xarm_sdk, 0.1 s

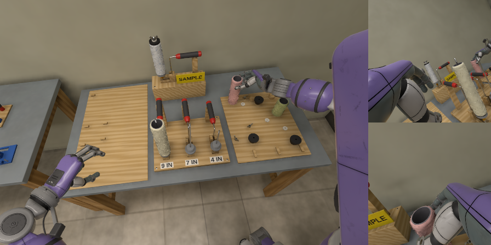R 680 -355 164, 58 58 -57, 70 -71 0, 36, tips 15 11 125, 15 80 126, 6 43 74, -10 40 65. L 550 335 312, 27 -53 -81, -58 58 -57, 51, tips 15 -14 124, 24 -80 125, 6 -79 125, -10 -40 66. Base. Camera 212 189 861, 49 -24 -84, -51 -86 -6
right.set_servo_cartesian([680.2, -355.2, 163.8, -179.9, -55.0, 44.7])
right.set_gripper_position(320)
right.move_thumb(14.7, 10.8, 124.5)
right.move_index(15.1, 80.4, 125.5)
right.move_middle(6.4, 43.5, 74.1)
right.move_ring(-9.7, 40.2, 65.5)
left.set_servo_cartesian([550.0, 334.6, 312.0, -144.5, -8.3, -141.2])
left.set_gripper_position(448)
left.move_thumb(15.1, -13.8, 124.3)
left.move_index(23.8, -79.5, 125.2)
left.move_middle(6.0, -79.4, 125.3)
left.move_ring(-10.0, -40.3, 66.0)
base.move(0.0, 0.0, 0.0)

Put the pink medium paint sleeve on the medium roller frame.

right.set_servo_cartesian([680.1, -355.3, 164.3, -179.9, -55.0, 44.7])
right.set_gripper_position(167)
right.move_thumb(15.8, 23.5, 123.0)
right.move_index(16.1, 68.1, 124.0)
right.move_middle(6.4, 43.5, 71.1)
right.move_ring(-9.7, 40.2, 63.0)
left.set_servo_cartesian([549.9, 334.5, 312.3, -144.5, -8.3, -141.2])
left.move_thumb(15.1, -13.9, 124.3)
left.move_ring(-10.0, -40.3, 66.1)
base.move(0.2, 0.1, 0.0)
